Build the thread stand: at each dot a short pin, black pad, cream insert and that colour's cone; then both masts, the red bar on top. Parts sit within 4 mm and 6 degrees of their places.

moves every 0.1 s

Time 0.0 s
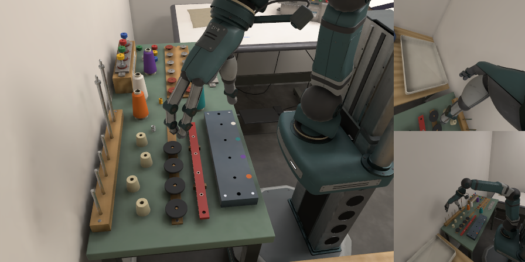C542 R505575348500600499427500431096t515488623i521606624m504606625e584553429

hold
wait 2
Re501496501
hold
Re502492502
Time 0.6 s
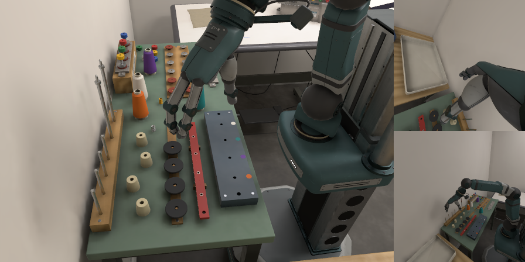C542 R505575348500600499427500431096t515488623i521606624m504606625e584552429

R500501500e502491502
Re503488503
Re503488503
Re503486503
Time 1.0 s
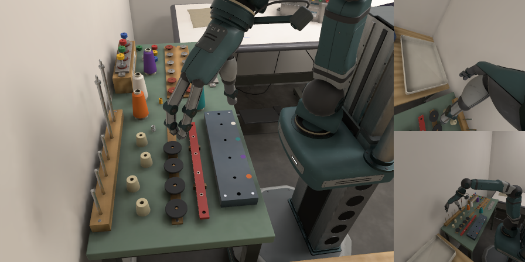C542 R505575348500600499427500431096t515488623i521606624m504606625e585547430

Re503485503
Re503484503
Re503483503
Re503481502
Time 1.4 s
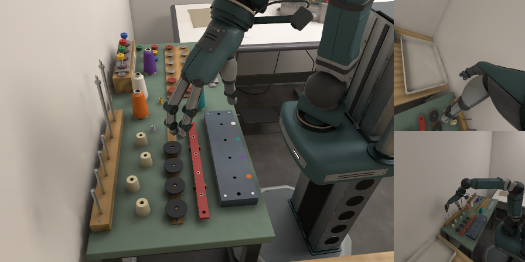C542 R505575348500600499427500431096t515488623i521606624m504606625e586541431

Re502480502
Re502479502
Re502479502
Re502478502
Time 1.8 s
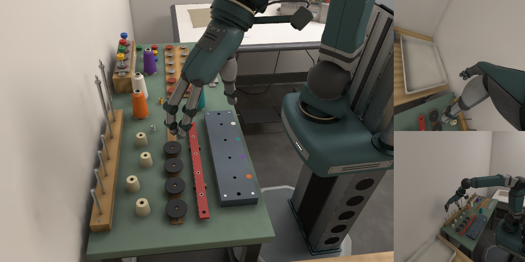C542 R505575348500600499427500431096t515488623i521606624m504606625e587532432

Re501478501
Re501478501
Re500478500
Re500478500
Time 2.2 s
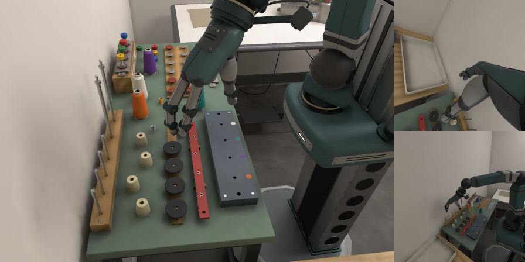C542 R505575348500600499427500431096t515488623i521606624m504606625e587523432

Re499478500
Re499478499
Re499478499
Re498478498
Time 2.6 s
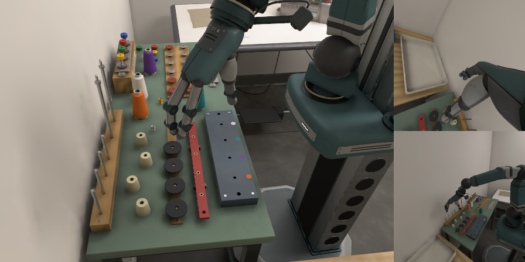C542 R505575348500600499427500431096t515488623i521606624m504606625e587514432

Re498478498
Re498478498
Re497478497
Re497478497
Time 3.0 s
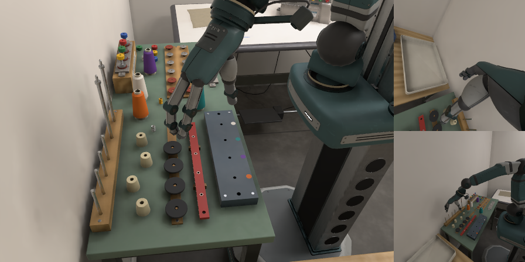C542 R505575348500600499427500431096t515488623i521606624m504606625e586505431

Re496479496
Re496479496
Re496479496
Re495479496
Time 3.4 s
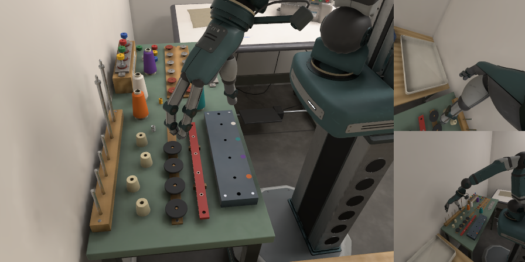C542 R505575348500600499427500431096t515488623i521606624m504606625e584496429

Re495480495
Re495480495
Re494480495
Re495483495
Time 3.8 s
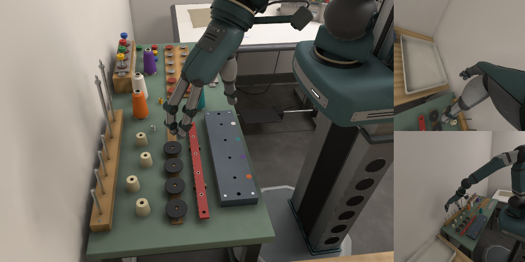C542 R505575348500600499427500431096t515488623i521606624m504606625e582488427

Re496486496
R500499500e496488497
Re497489497
Re497491497
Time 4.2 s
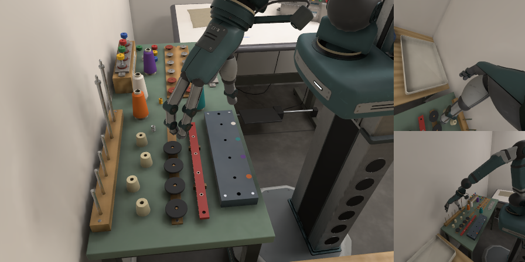C542 R505575348500600499427500431096t515488623i521606624m504606625e580483425

Re497493498
hold
Re499495499
hold
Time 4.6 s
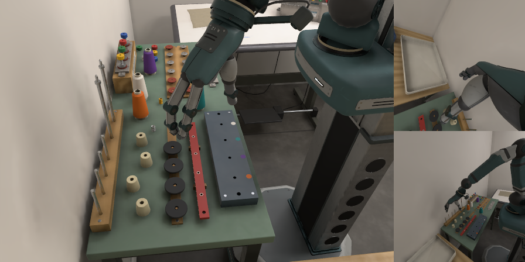C542 R505575348500600499427500431096t515488623i521606624m504606625e579481425

hold
hold
hold
hold
B493500500
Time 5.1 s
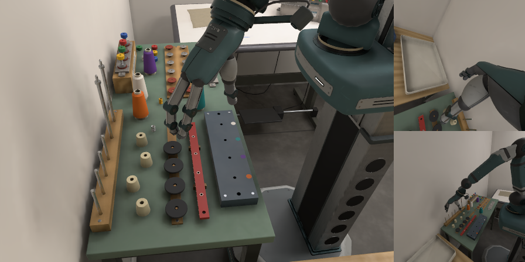C542 R505575348500600499427500431096t515488623i521606624m504606625e579480424

B480500500
B464500500
B451500500
B444500500
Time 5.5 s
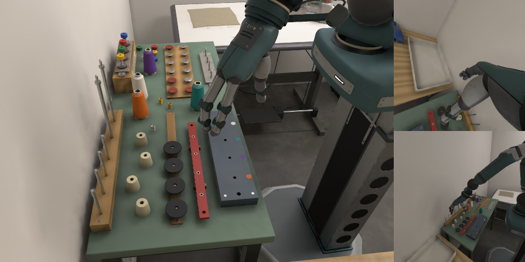C542 R521575350501600499427500431096t515488623i521606624m504606625e591480426

B445500501
B453500501
B465500500
B482500500
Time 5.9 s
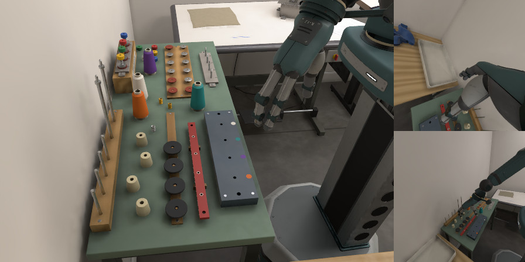C542 R539575353500600499427500431096t515488623i521606624m504606625e611480429

hold
R497501500
hold
hold
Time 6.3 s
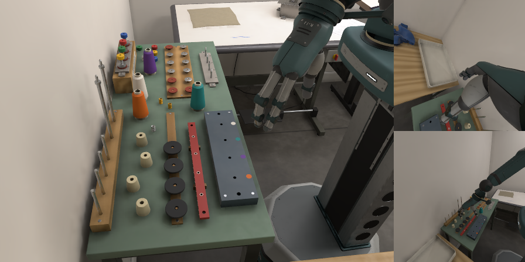C542 R538575353501600499427500431096t515488623i521606624m504606625e612480429

hold
hold
R495503503499503500500t500502501i500498501m500498500
R491506506497506500500t500512501i500488501m500488500
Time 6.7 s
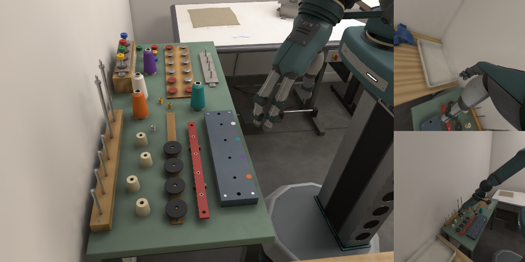C542 R537576353501600498426499433096t515490624i521604625m504605625e612480429

R485511510494510500500t500511501m500488500
R478515514492513500500t500513500i500488500m500488500
R474518517491515500500t500511500i500489500m500488500
R473519518490516500500t500512500i500488500m500488500
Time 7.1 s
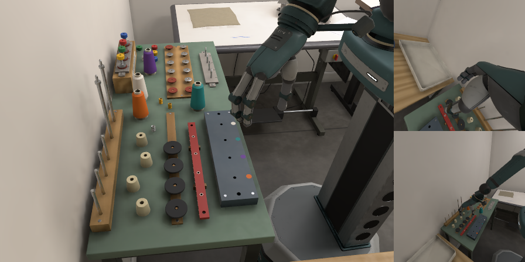C542 R529582358499599487414493449066t515506624i521587626m504588625e608481428

R473520519490516500500t500514500i500489500m500488500
R472520519489516501500t500512500i500489500m500488500
R471520519489516501500t500510500i500488500m500488500
R471520519489515501500t500509500i500487500m500488500
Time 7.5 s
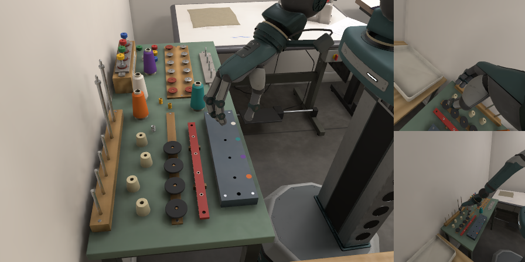C542 R517590365494596472405486471037t515520624i521572626m504573625e601483426

R471521520489515501500t500509500i500494500m500495500
R471521520488515501500t500505500i500495500m500495500
R471521520488515502500t500504500m500496500
R470522520488514502500t500501500m500499500
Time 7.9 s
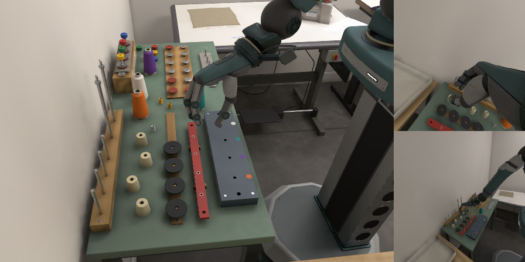C542 R505599372486590458402482494024t515527625i521565626m504566626e590488424

R470522521488514502500t500506499i500495499m500498499
R470523521487514502500t500502500i500499500m500499500
R470522521487514502500i500501500
R469523521486514503500i500502500
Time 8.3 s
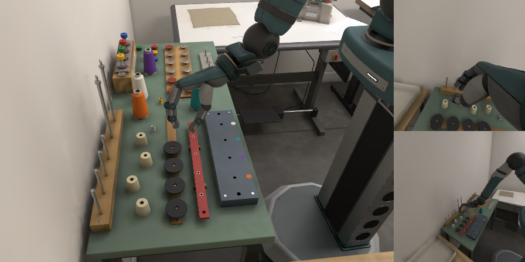C542 R492608379474581447403481517020t515529624i521564625m504565625e578496422

R468524521486513503500
R469525521486513503500
R469524521486512503500
R468524522485512504500
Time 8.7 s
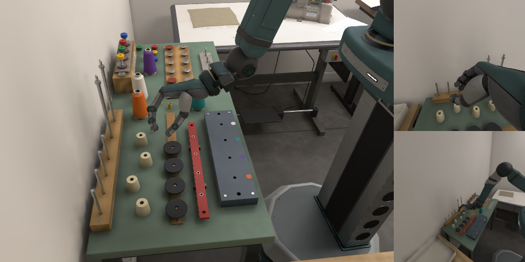C542 R479617386461567437409483538021t515529625i521565625m504565625e564508423

R467525522485512504500
R467526522485511504500
R467526523485511505500
R467526522484510505500
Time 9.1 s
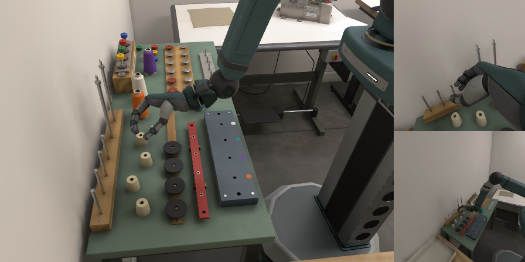C542 R465627395447550431417488555021t515529625i521565625m504565625e553524425

R466526523484510505500
R466526522484509505500
R467526522485508505500
R470524520486507505500
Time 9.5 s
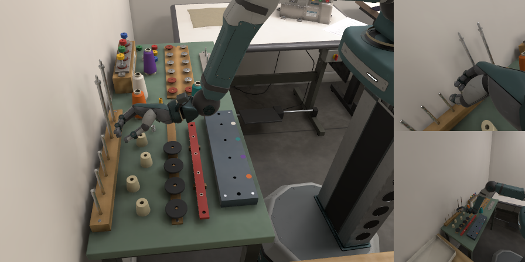C542 R451637402436530429425496566021t515529625i521565625m504565625e545544428

R476518517489505504500
R484512512492504503500
R491505507
R497502503
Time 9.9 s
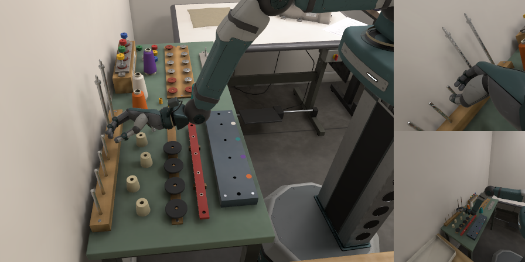C542 R445641406433521429428500569021t515529625i521565625m504565625e542556430

R500500501500500500500
hold
R499499500
R493499497
R487498494
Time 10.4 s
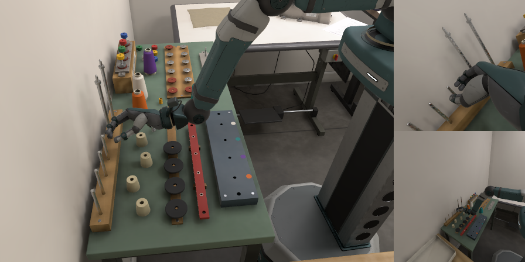C542 R444641406433521429428500569021t515529625i521565625m504565625e542556430

R485498493500499500500
R486499494
R492500496
R497500499
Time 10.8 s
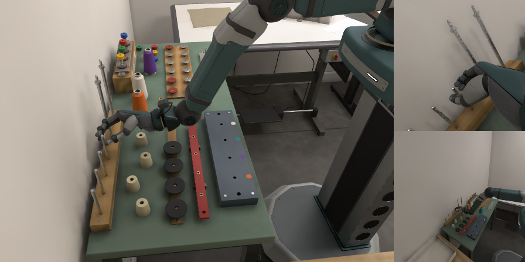C542 R439641403433521428427500568021t515529625i521565625m504565625e542559429

hold
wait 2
Rt500503500i501498500m500498500
Rt500506499i501495499m500495498
hold
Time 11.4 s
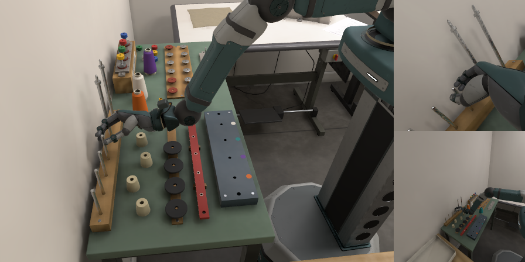C542 R439641403433521428427500568016t515531624i522562625m504563625e542559429

Rt501506499i500495499m500495498
Rt501505499i499495498m500496498
Rt501505499i499495498m500496498
Rt501505499i500495498m500496498
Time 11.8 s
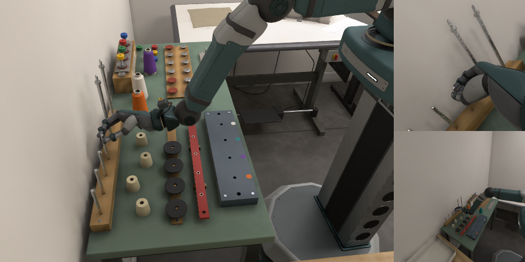C542 R439641403433521428427500568005t516537623i521557623m504557622e542559429

Rt500504499m500496497
Rt499504499i500496498m500496497
Rt499505499m500496497
Rm500496498
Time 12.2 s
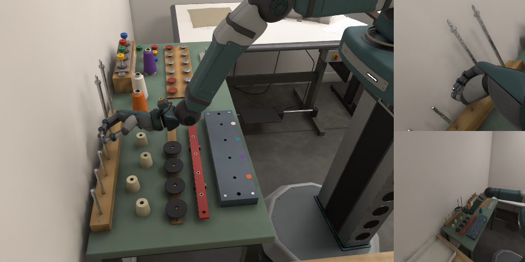C542 R439641403433521428427500568003t515536624i522555622m504554620e542559429

Rm501496498
R500498500
R500492500
R500485500
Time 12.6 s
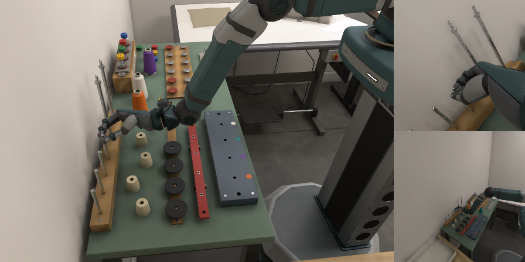C542 R439640403433521429427500568003t515536624i522555622m505554620e542558429

R501479500
R503476499
R512477497500499500500
R523480495
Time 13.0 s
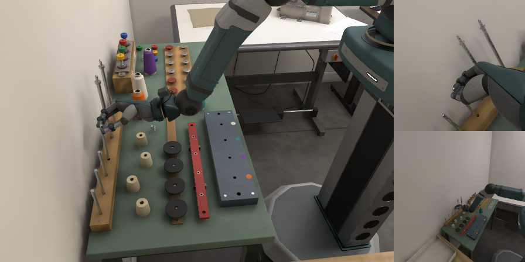C542 R441631403433521428427500568003t515536624i522555622m505553620e543548429

R537486493500498500500
R547491491500497500500
R552496490500497500500
R553498489500496500500
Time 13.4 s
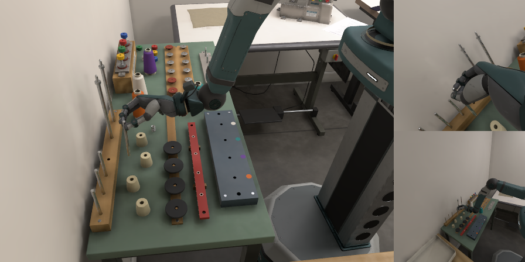C542 R458626401436521426425500566003t515536624i522555622m505553620e547537427

R554498488500496500500
R555498488500496500500
R555498488500495500500
R554499488500495500500
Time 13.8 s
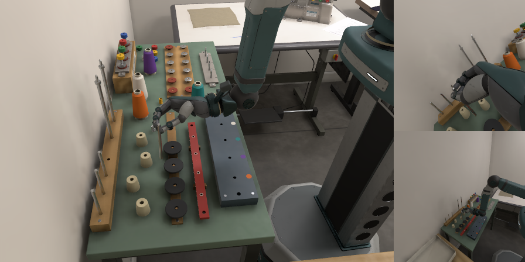C542 R480626397440522423421500562003t515536624i522555622m505553620e550530424

R554498488500495500500
R555499488500494500500
R555498488500494500500
R554499489500494500500
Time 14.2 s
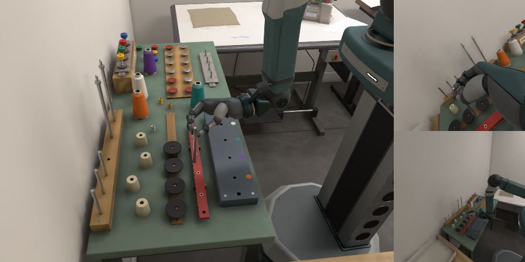C542 R503625393446522419417500556003t515536624i522555622m505553620e553528419

R553500489500494500500
R550502489499493500500
R540509491499494500500
R529516493500496499500
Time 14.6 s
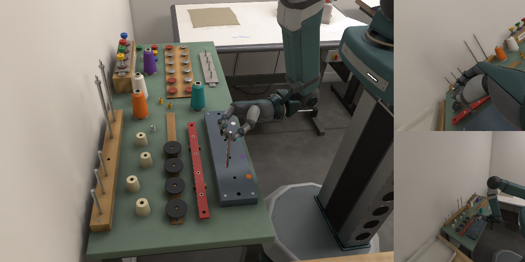C542 R523626389452522415413500549003t515536624i522555622m505553619e554531412

R516519495500497500500
R506517497
R501511499
hold
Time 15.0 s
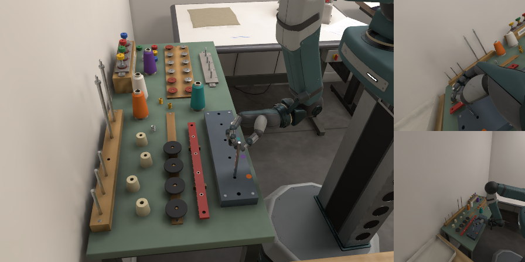C542 R527632388454522414412500547003t515536624i522555622m505553619e552539409

hold
hold
R501502501
R502505502
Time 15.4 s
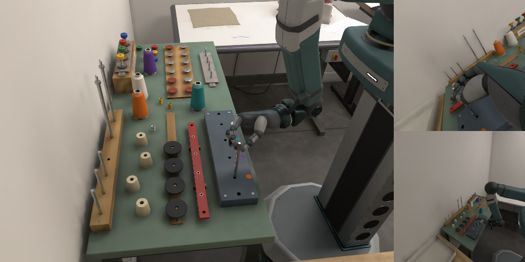C542 R527633388454522414412500547003t515536624i522555622m505553619e552540409

R501505502
R500503501
R500503500
R500503500
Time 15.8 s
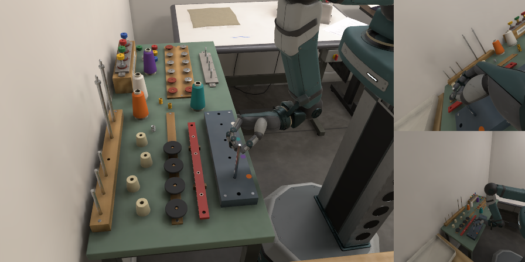C542 R527635389454522414412500547003t515536624i522555622m505553620e551542409

hold
hold
hold
R500503500
R499506500
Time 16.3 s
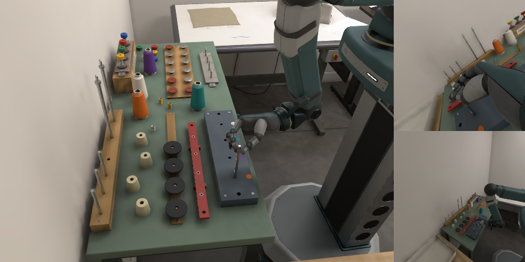C542 R527636389454522414412500547003t515536624i522555622m505553620e551543409

R499508499
R499509499
R500511499
R499510500
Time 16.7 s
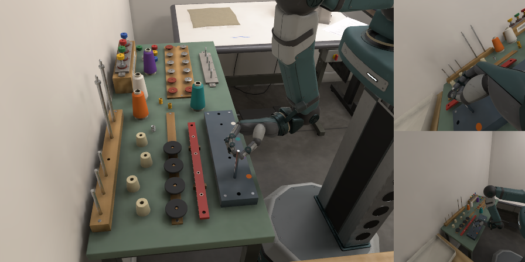C542 R527640388454522414412500547003t515536624i522555622m505553619e550547408

R500506500
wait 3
Rt500503499i500499499m500498499
Rt500501500i500499500m500499500
Rt500498500i500502500m500502500
Rt500497500i500504500m500504500
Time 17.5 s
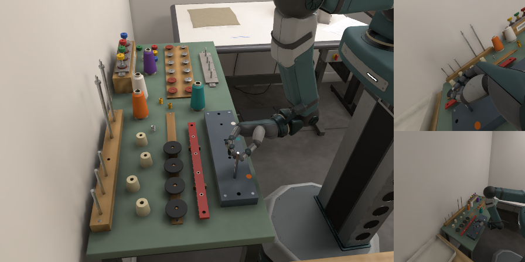C542 R527641388455522414412500547005t515535625i522556622m505554620e550548408

Rt500497500i500503500
Rt500495500i500502501m500501501
Ri500502502m500504503
Ri500504502m499505504
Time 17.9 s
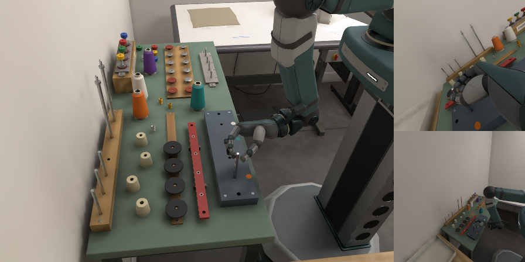C542 R527641388455522414412500547013t515530624i522559623m505558621e550548408

Ri499504502m499506504
Ri499503501
Ri500502501m500503501
hold
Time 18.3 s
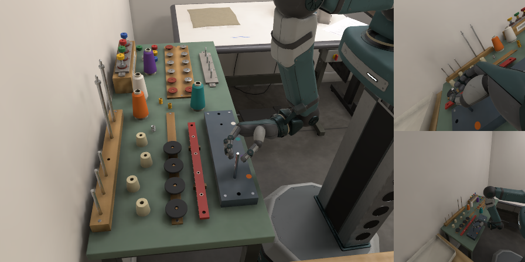C542 R527641388455522414412500547019t515529624i521563625m504564625e550548408

Ri500501500
hold
hold
R500492500
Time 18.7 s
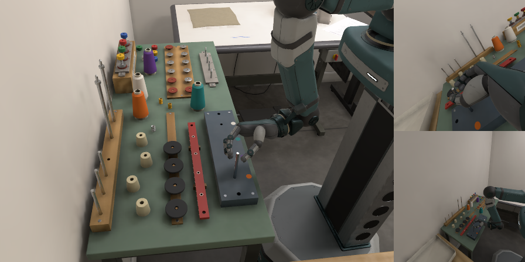C542 R527641388455522414412500547021t515529624i521564625m504565625e550548408

R499483500
R494476501500501500500
R487474501500502500500
R472482502500503500500
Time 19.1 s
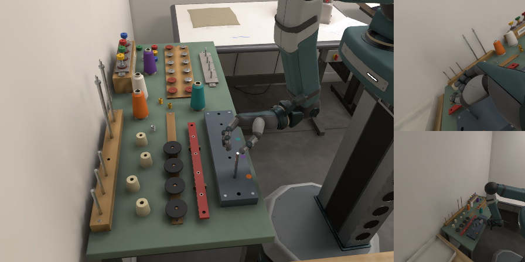C542 R524632388454522414412500548021t515529624i521564625m504565625e552538410

R458494503500505500500
R449503504500505500500
R446507504500505500500
R445508505500505500500
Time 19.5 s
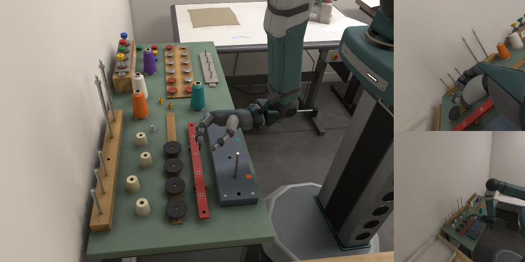C542 R505632389448522417415500553021t515529624i521564625m504565625e551535415

R445509506500505500500
R445509506500505500500
R445510506500504500500
R444509506500504500500
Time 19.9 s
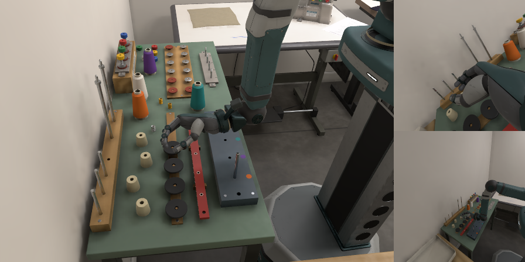C542 R482635390443521421419500558021t515529624i521564625m504565625e548540419

R445509506500504500500
R445509506500504500500
R447509506
R451508504501502500500
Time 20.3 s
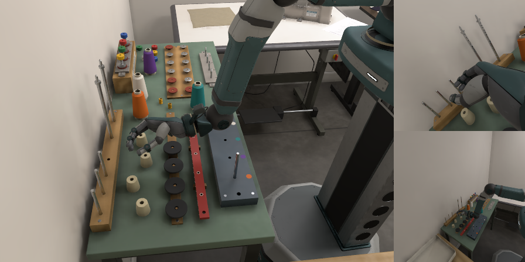C542 R459639392440520423421500562021t515529624i521564625m504565625e545549422

R457506501501502500500
R466504497
R473503495500500500500
R480502494
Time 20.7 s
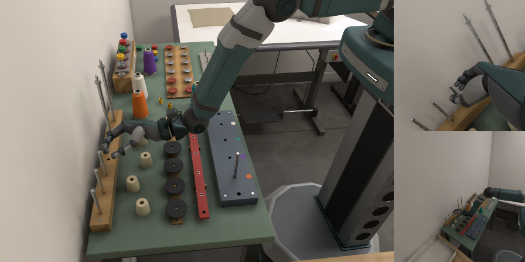C542 R444641390439521424422500563021t515529624i521564625m504565625e544557423

R485501494
R491500496
hold
hold
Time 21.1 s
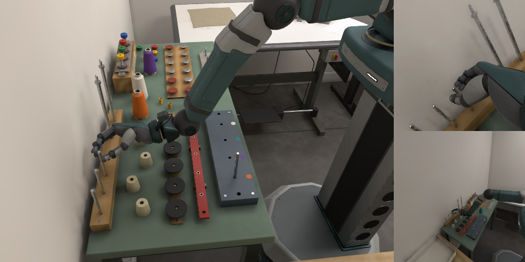C542 R440641388439521424422500562021t515529624i521564625m504565625e544560423

hold
Rt500503500i501498500m500497499
R500500500500500500500t500505500i501495499m500495498
Rt500505499
Rt500506499i500495499m500496498
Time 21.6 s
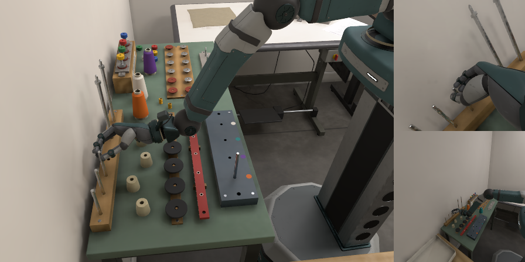C542 R440641388439521424422500562011t515534624i522560624m504560623e544560423

Rt501506499i499495498m500496498
Ri499495498m500496498
Rt501505499i499495498m500496498
Rt500506499m500496498
